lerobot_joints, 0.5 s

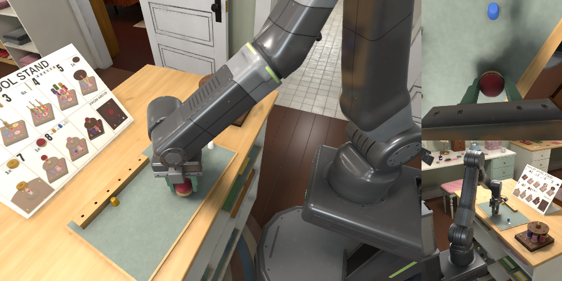R joints -38 38 91 0 52 103, 463 231 31, 0 0 -100, -91 -42 0, 47. Torso joints 417. Base. Camera 225 498 541, 34 -62 -71, -90 -42 -6
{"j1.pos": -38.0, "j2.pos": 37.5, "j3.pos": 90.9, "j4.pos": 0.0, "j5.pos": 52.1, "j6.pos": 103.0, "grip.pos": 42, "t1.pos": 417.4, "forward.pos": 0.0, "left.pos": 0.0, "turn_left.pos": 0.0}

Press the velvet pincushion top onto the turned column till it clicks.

{"j1.pos": -35.1, "j2.pos": 34.4, "j3.pos": 91.0, "j4.pos": 0.1, "j5.pos": 55.4, "j6.pos": 95.3, "grip.pos": 33, "t1.pos": 417.5, "forward.pos": -0.1, "left.pos": 0.0, "turn_left.pos": 0.0}
